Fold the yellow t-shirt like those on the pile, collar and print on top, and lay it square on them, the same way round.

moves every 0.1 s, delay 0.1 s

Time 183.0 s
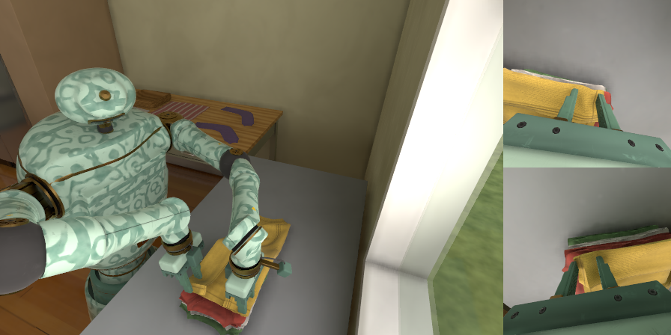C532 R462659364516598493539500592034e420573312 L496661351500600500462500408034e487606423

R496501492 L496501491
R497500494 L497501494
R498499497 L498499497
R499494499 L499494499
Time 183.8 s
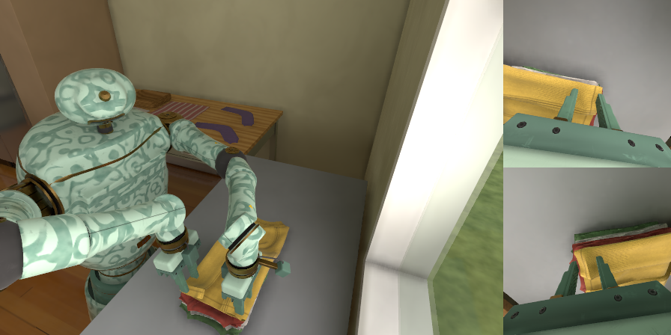C532 R461652362516598493539500592033e415568311 L495653349500600500462500408034e485601421

R500492501
hold
hold
L499499500
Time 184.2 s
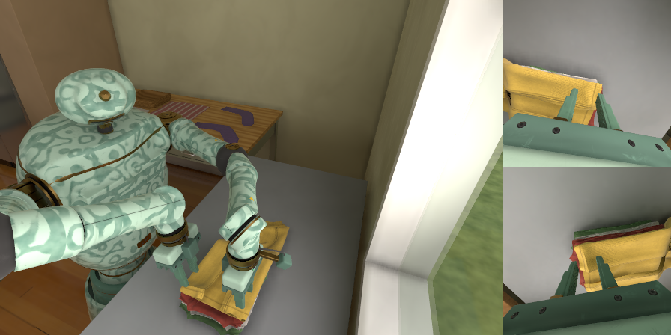C532 R462650363516598493539500592033e415567312 L496651349500600500462500408034e485601421

B500501500
B499508500
B498521500
B497536500
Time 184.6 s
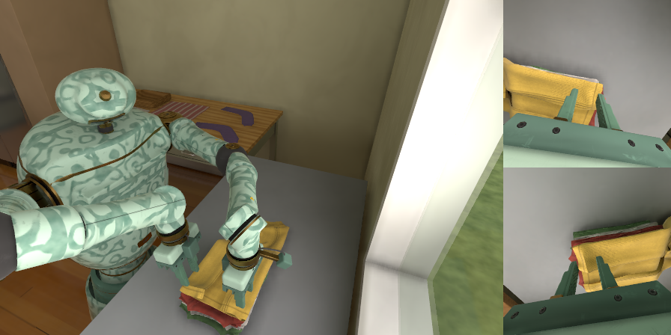C532 R463650365516598493539500592033e416567315 L497652352500600500462500408034e486600424

B495548500
B494555500
B495556500
B495552501
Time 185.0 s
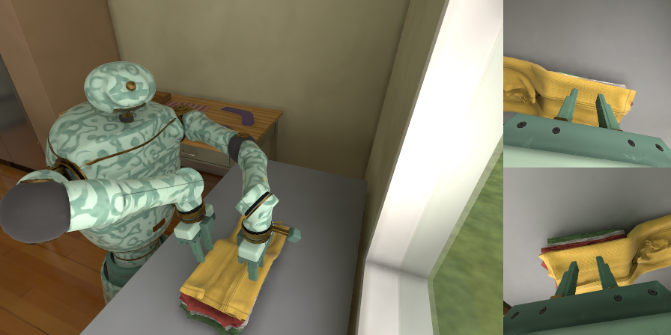C532 R470650383516598493539500592033e422567329 L504651370500600500462500408034e492600439

B496543501
B497530500
B499515500
hold
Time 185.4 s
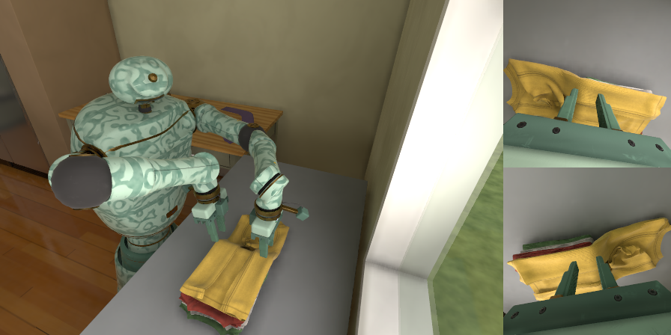C532 R476649399516598493539501592033e429567348 L510651386500600499462499408034e500600457

hold
hold
hold
hold
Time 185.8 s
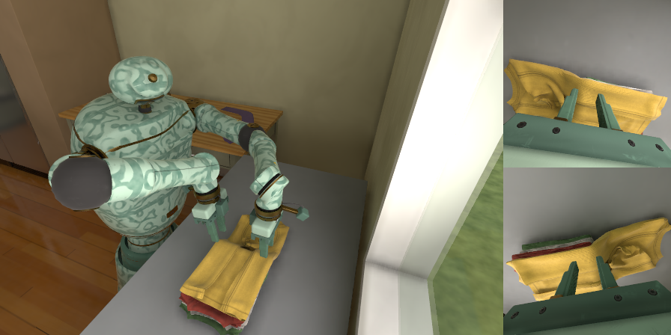C532 R476650399516598493539500592033e429567347 L510651385500600500462500408034e500600457

hold
R500499501500501500500 L500499501500501500500
R500499503500502500500 L501498503500502500500
R501498505500504500500 L502498505500504500500
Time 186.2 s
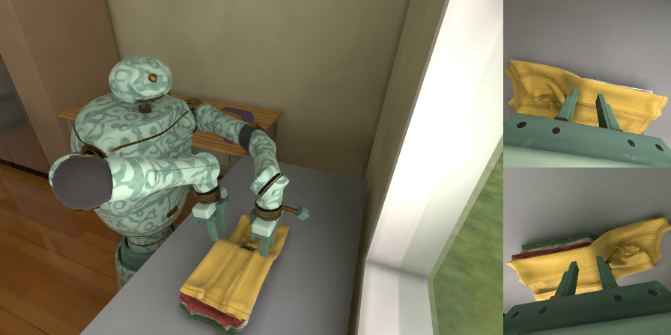C532 R476649399516598493540500592033e430567348 L511651386500600500461500408034e500600457

R501498507500506500497 L503497506499506500497
R502497510501508500500 L504497509499508500500
R503496512501510499500 L505496511499510500500
R504496514500512499500 L507496513499513500500
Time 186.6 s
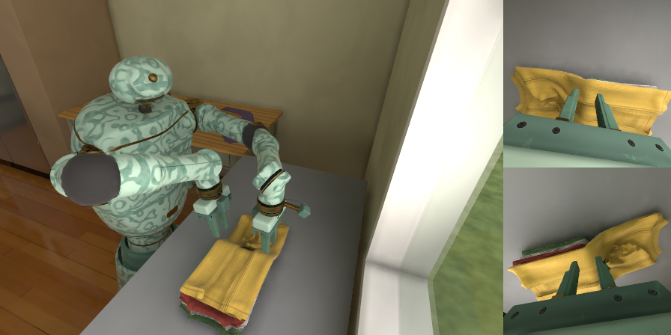C532 R477649403516598492550499587030e433567350 L512650389500600498451499413031e504601461

R504497516500514499497 L508496515499515500497
R504497517500515499500 L508496516498515500500
R505497517500516499500 L508497516498515501500
R505497517500516499500 L508498516498516501500
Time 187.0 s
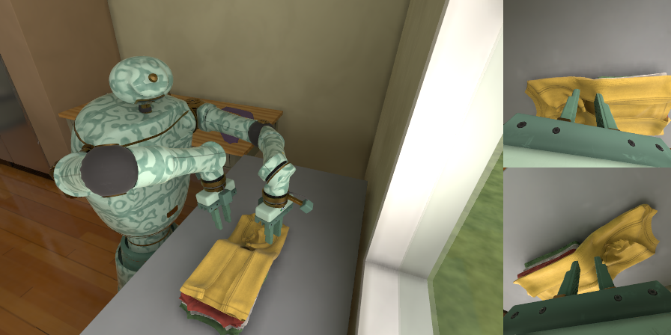C532 R479647409515598489567499574027e439566357 L516649395499600496433496426028e509602469

R505498517500515499500 L507498515498516500500
R504499516500515499500 L507498515498516500500
R504499516500515499500 L507498515497516500497
R504500516500515499500 L507500516497515501500
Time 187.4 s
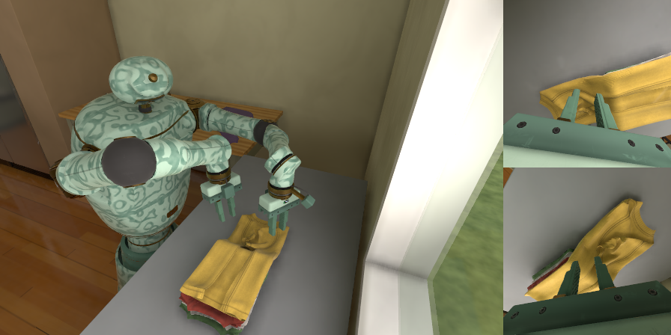C532 R481647416513598486582498558027e444566363 L519648401497600493418494444027e513605476

R505500516500514499500 L506500516497515501500
R505500515499514499500 L506501515497515500500
R504501515498515498500 L506501514496515500500
R504502515497515498500 L506502515495515500500
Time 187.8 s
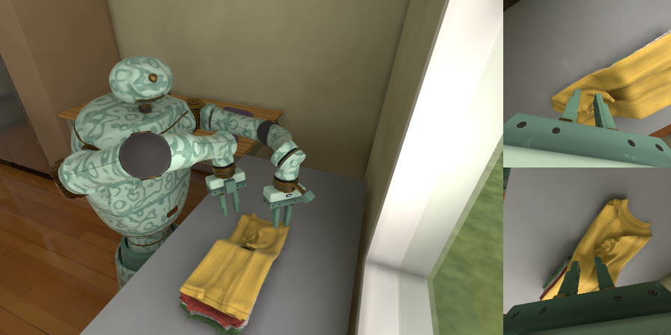C532 R484647422511598482592497539027e449567371 L522649407495599488408491463025e516609484

R505503515497514498500 L506503515494515500500
R505504515496514498500 L505504515494515500500
R504505514496514498500 L505505514494515500500
R504505514496514498500 L505505514494514500500
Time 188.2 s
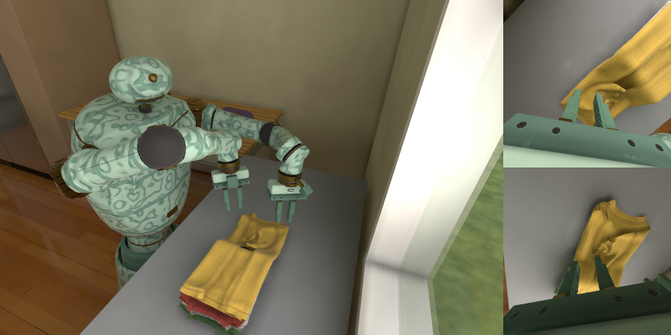C532 R485649427509596475598496522027e453568378 L524650413492598482402489482025e518613491

R505505514496514498500 L505506514493514500500
R505506514495514498500 L505507514493514500500
R505507514495514498500 L504507514493514500500
R505507514495514498500 L503507513493514499500
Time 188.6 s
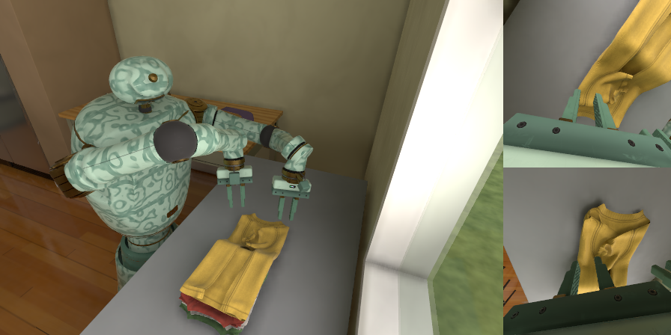C532 R488652434505594467600494499027e458571392 L527653419487596474401488506025e518621501

R505508513495513497500 L503509513493515499500
R505511513495513497500 L503512512493514499500e494521514
R505515512495512497500 L502515511493513499500
R505517510495510497500e507521520 L501517509494511499500
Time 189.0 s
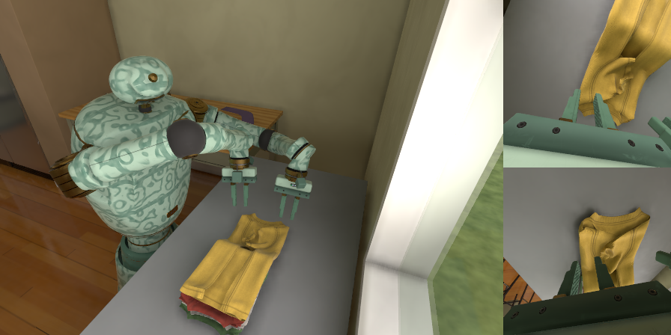C532 R490657439501591459598490480027e461575403 L528658424482593467404491527025e516630507

R505517509496508497500e509531510 L501517508494510499500
R504515508497507497500e510540502 L501515507495508499500
R502513506497506498500e508542498 L501513505496506499500
R501509504498504499500e505533499 L500508503497504499500
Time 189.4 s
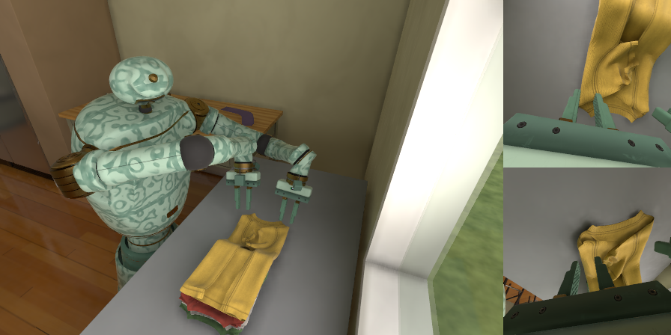C532 R492663443499589454594486470027e464590405 L529665427479590463408495539025e513636511

R500506502499502499500e502519498 L500505502
R500502501499501499500e501510500
Re500504500
hold
